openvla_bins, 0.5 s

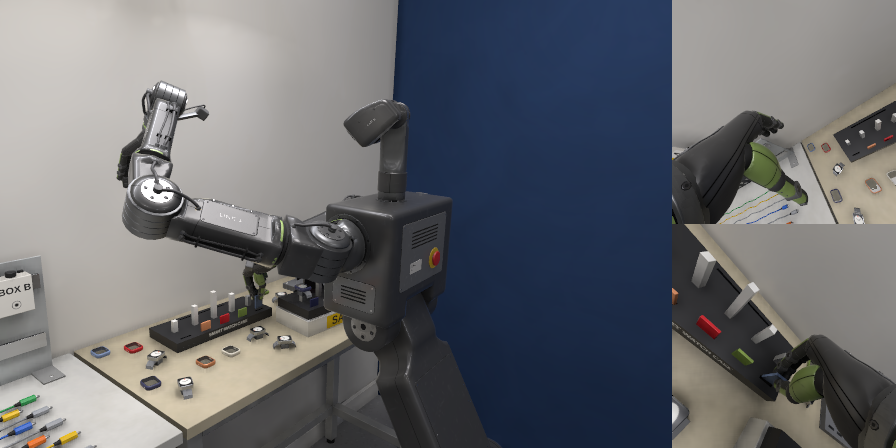R -241 221 1541, 8 92 39, -81 -17 57, 1, tips 15 38 124, 24 53 126, 6 54 125, -10 43 56, -22 42 51. L -430 -88 1156, -3 97 23, 80 16 -58, 96, tips 15 12 123, 21 -106 124, 4 -106 125, -13 -107 122, -28 -104 102. Base. Camera 657, 3 -97 -23

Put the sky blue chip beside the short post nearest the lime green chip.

129 128 130 128 128 128 0 128 128 128 128 128 128 128 128 128 128 128 128 128 128 128 128 128 128 128 128 128 255 128 128 128 128 128 128 128 128 128 128 128 128 128 128 128 128 128 128
